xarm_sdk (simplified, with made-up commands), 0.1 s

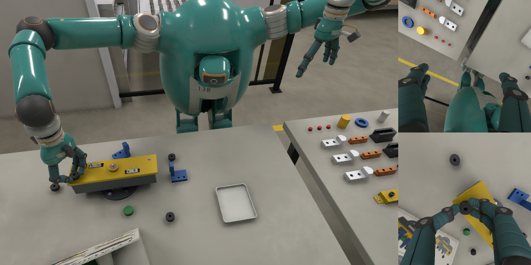R 434 -488 953, 0 1 -100, -84 54 1, 15, tips 0 -17 144, 12 15 146, -12 17 146. L 300 270 1152, 1 0 -100, 42 -91 1, 126, tips 0 75 145, 12 -74 147, -12 -74 147. Base. Camera 919 -227 1548, -70 15 -70, 19 98 2
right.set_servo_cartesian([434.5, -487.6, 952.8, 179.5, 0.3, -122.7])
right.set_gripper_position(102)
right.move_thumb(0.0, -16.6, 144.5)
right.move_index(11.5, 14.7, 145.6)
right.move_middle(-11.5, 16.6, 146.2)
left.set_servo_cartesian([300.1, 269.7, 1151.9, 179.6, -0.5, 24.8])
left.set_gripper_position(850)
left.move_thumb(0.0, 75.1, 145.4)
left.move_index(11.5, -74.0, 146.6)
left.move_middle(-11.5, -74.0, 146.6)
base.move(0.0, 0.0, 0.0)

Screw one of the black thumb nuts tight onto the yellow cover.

right.set_servo_cartesian([434.8, -486.6, 953.3, 179.6, 0.3, -152.2])
right.set_gripper_position(1)
right.move_thumb(0.0, 9.6, 130.6)
right.move_index(11.5, -5.2, 136.6)
right.move_middle(-11.5, -6.3, 136.3)
left.set_servo_cartesian([299.9, 270.3, 1151.9, 179.6, -0.5, 24.8])
base.move(0.0, -0.1, 0.0)
